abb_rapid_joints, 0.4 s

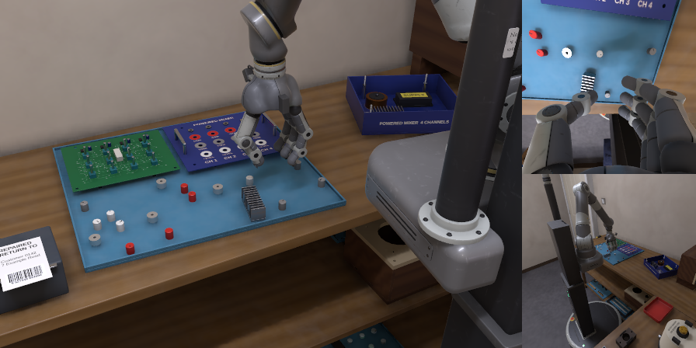R joints -65 28 -35 125 14 40 86, 415 232 917, 1 -4 -100, 11 -99 4, 38, tips 0 -32 176, 30 29 178, 0 30 178, -30 30 178. Torso joints 787. Base. Camera -567 599 1549, 79 -28 -55, -33 -94 0
MoveAbsJ [-65.5,28.4,-35.1,125.1,14.1,40.2,86.2], vmax, fine, tool0;
g_MoveTo 38.5;
Set_thumb [0.0,-32.0,176.1];
Set_index [30.3,29.5,177.6];
Set_middle [0.0,29.7,178.0];
Set_ring [-30.3,29.8,178.4];
Set_torso [787.1];
Set_base [0.0,0.0,0.0];

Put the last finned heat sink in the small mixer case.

MoveAbsJ [-72.7,33.5,-35.0,123.2,21.1,39.4,97.8], vmax, fine, tool0;
Set_thumb [0.0,-31.9,176.2];
Set_index [30.3,29.5,177.5];
Set_middle [0.0,29.9,177.9];
Set_ring [-30.3,29.9,178.4];
